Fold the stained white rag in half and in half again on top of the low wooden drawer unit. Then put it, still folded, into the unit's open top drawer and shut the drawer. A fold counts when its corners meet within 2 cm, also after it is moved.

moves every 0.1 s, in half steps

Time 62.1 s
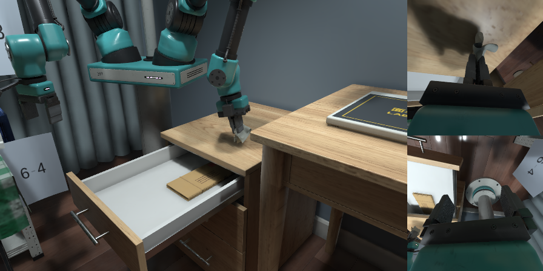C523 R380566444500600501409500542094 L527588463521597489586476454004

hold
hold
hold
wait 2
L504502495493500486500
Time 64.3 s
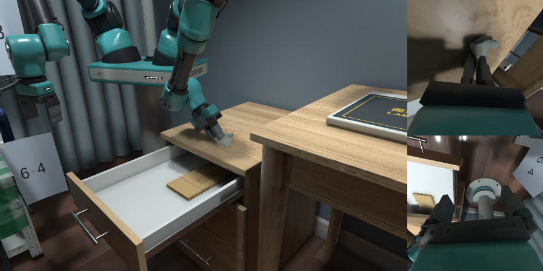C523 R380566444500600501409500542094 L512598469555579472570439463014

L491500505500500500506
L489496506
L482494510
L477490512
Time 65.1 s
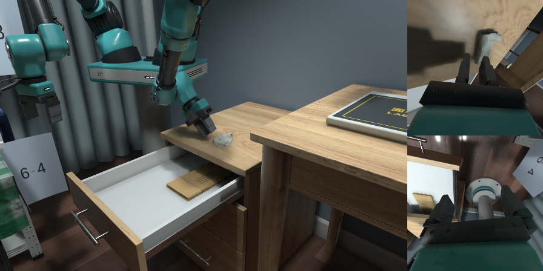C523 R380566444500600501409500542094 L504593473552581473571441462025

L512486492520500538512
L520486489524500544500
L520484489523500546507
L520484489525500546500
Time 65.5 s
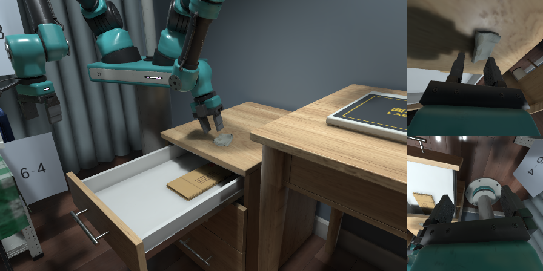C523 R380566444500600501409500542094 L507591471527595486584469455040

L520484489522502543500
L512492492512500527500
L504500495504500511500
L501504498501500503500
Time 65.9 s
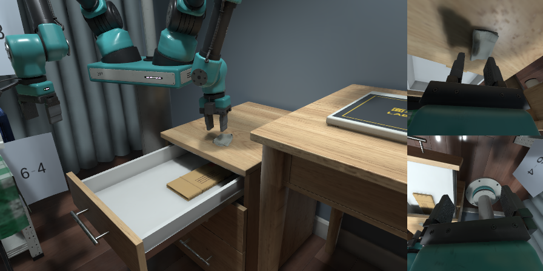C523 R380566444500600501409500542094 L510589470507600497588492453040

hold
R500500500
hold
L500504500500500500495
L499520497500498500500
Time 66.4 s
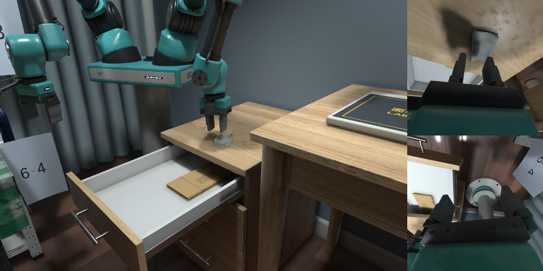C523 R380566444500600501409500542094 L510590470507600497588492453035

L500538496499496497500
L499540497
L500532500
L500524500
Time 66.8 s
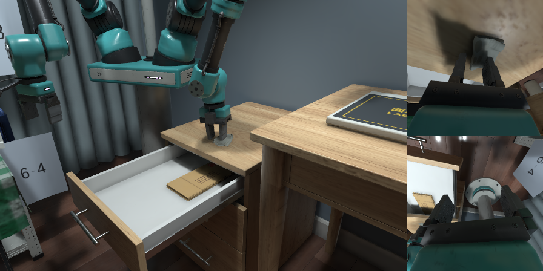C523 R380566444500600501409500542094 L510598469508600496589491455035

L500520500
L500514500
L500512500
L503508499
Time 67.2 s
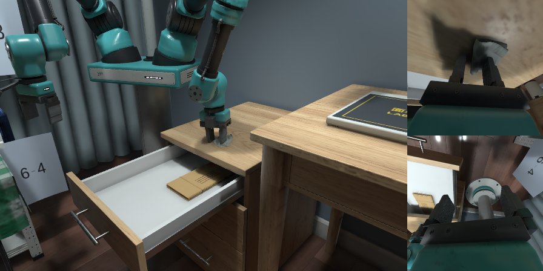C523 R380566444500600501409500542094 L510600469508600496589491455035

L505504498499500497495
L506506496497500497500
L509506495498500495489
L509506495497500492500
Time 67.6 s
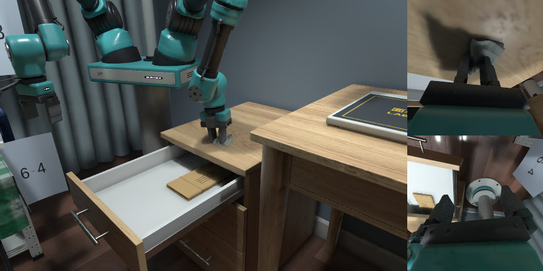C523 R380566444500600501409500542094 L511600469510599495589489455024

L509506495495500491492
L509506495494500489500
L511506496493500486493
L508506497494500489500
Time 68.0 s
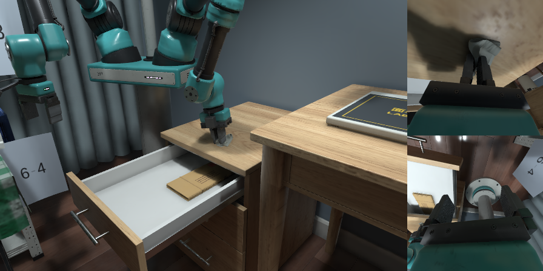C523 R380566444500600501409500542094 L513600468519598491587479456010

L505506498495502491500
L504506500498502495495
L504506500499500497495
hold
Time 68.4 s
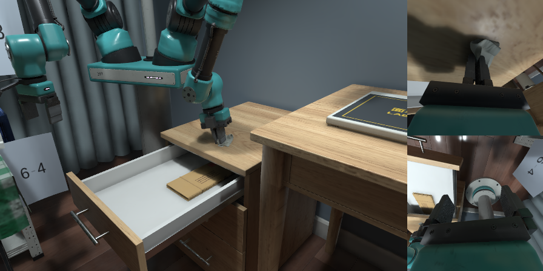C523 R380566444500600501409500542094 L513600468521597489587476456005

hold
hold
L501506498500500500490
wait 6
L503504499
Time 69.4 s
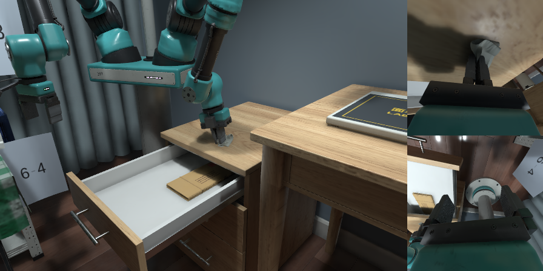C523 R380566444500600501409500542094 L513600468521597489586476456005

L503496499
L501484498
L500468500
L500458500
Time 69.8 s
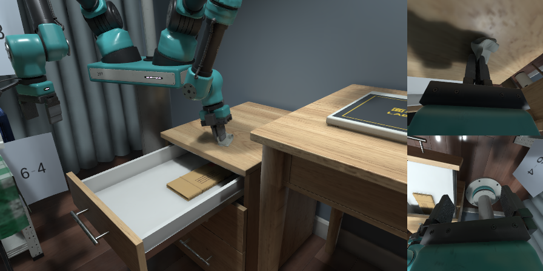C523 R380566444500600501409500542094 L513596468521597489587476456004

L500454500
L500454500
L500472500
hold
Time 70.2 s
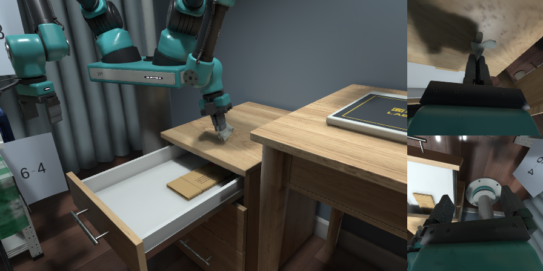C523 R380566444500600501409500542094 L513588468521597489586476456004

hold
hold
hold
hold
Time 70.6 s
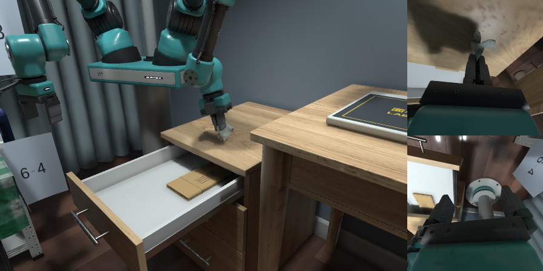C523 R380566444500600501409500542094 L513588468521597489586476456004

hold
hold
L477500463496506494500
L453498424491512487500
L444498411489514486500
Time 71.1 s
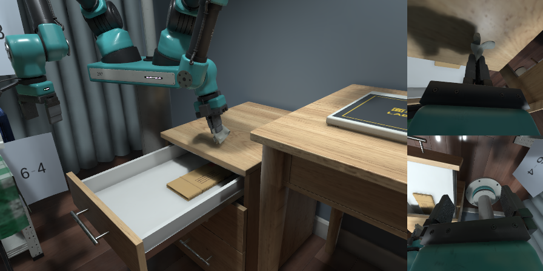C523 R380566444500600501409500542094 L510588462524596487584473454004

L444500411489514486500
L445500412489514486500
L444498411489514486500
L445498412489514486500
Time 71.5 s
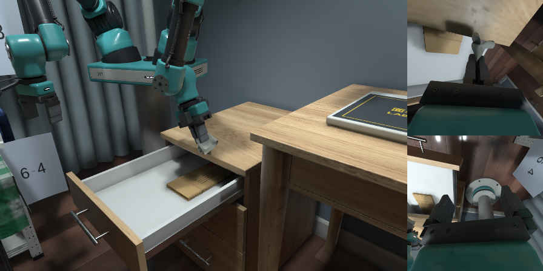C523 R380566444500600501409500542094 L496588441533591475574458448004

L444498411487514485500
L445498414489514486500
L445498412489516486500
L448508415487516485500
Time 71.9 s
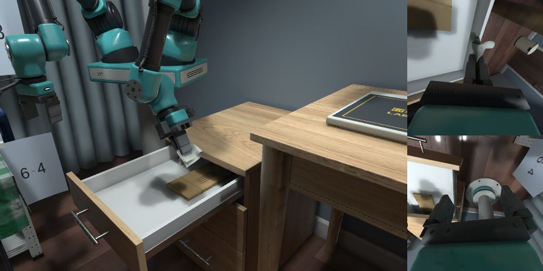C523 R380566444500600501409500542094 L484587421540584464563446444004

L450522421487516485500
L462544443492510490500
L476564465
L490574484498502499500
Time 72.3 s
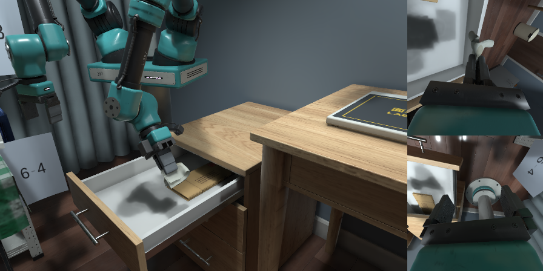C523 R380566444500600501409500542094 L476596408543579456555439443004

L495580496
L499580502
L498576504
L491558509
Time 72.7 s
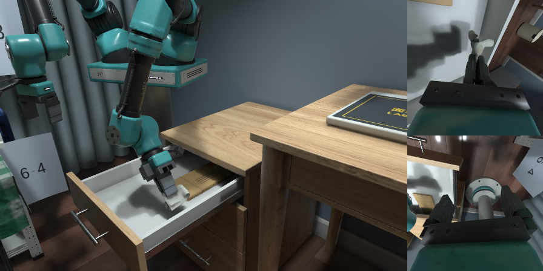C523 R380566444500600501409500542094 L475613408543579456555438443004

L483538519
L477524527
L472520529
L470520533
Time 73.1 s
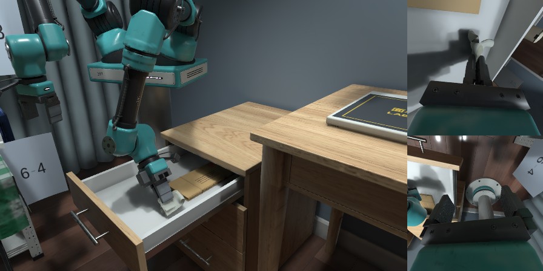C523 R380566444500600501409500542094 L470620413542579455554438443004

L470520533
L470520533
L472518529
L476514524
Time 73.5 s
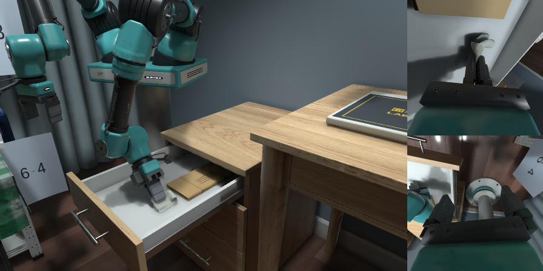C523 R380566444500600501409500542094 L464624419542579455554438443004

L480508520500500500510
L488504512
L495500506500500500504
L491496509
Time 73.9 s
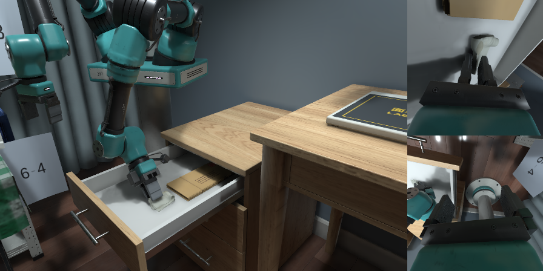C523 R380566444500600501409500542094 L461625423543579455554438443015

L486494516
L482492520
L479488521
L480484520
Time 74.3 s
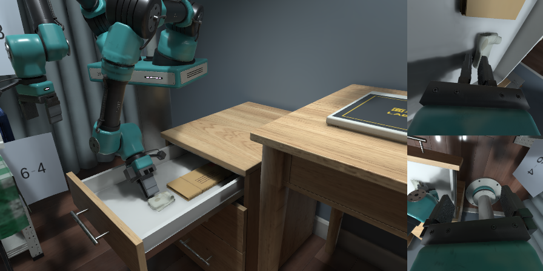C523 R380566444500600501409500542094 L457623427542579455554438443015

L484478517504500502510
L490472508513500510500
L500468500521500521520
L508470493527500528500
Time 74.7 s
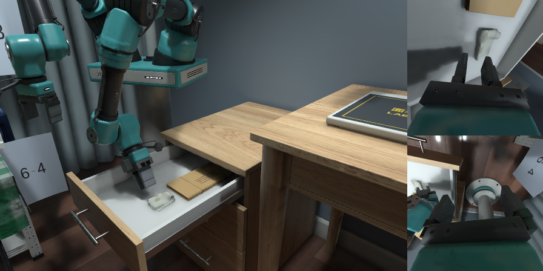C523 R380566444500600501409500542094 L455617429536585462559448438034

L515474487533500530510
L516482485531500529500
L514492484525500527500
L508500488514500517500
